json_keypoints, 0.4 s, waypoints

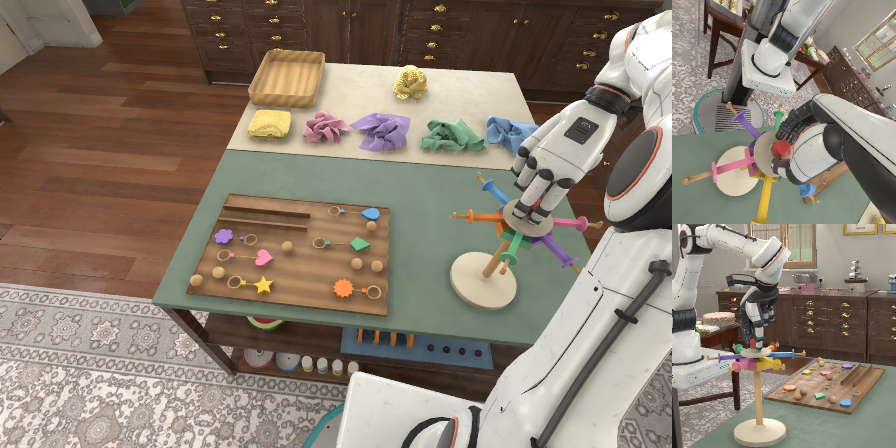R 533 -107 1090, 2 2 -100, -83 56 -1, 34, tips 21 39 176, 34 95 177, 8 94 177, -14 60 80, -31 59 73. Base. Camera 15 174 1588, 60 15 -79, 25 -97 0
{"arm": {"points": [530.6, -108.7, 1210.2, 555.4, -121.5, 1090.5, 510.9, -91.7, 1090.0], "thumb": [20.6, 39.3, 175.9], "index": [33.9, 94.6, 177.2], "middle": [8.4, 93.8, 177.1], "ring": [-14.0, 59.7, 80.4], "little": [-31.3, 58.6, 73.0]}, "base": [0.0, 0.0, 0.000]}

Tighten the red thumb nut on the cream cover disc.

{"arm": {"points": [531.5, -105.3, 1209.3, 561.5, -97.8, 1089.6, 504.1, -111.2, 1088.9], "thumb": [21.6, 36.5, 177.0], "index": [33.9, 95.9, 178.2], "middle": [8.8, 96.8, 177.6], "ring": [-14.0, 57.5, 90.8], "little": [-30.5, 56.2, 81.1]}, "base": [-0.1, 0.0, 0.000]}
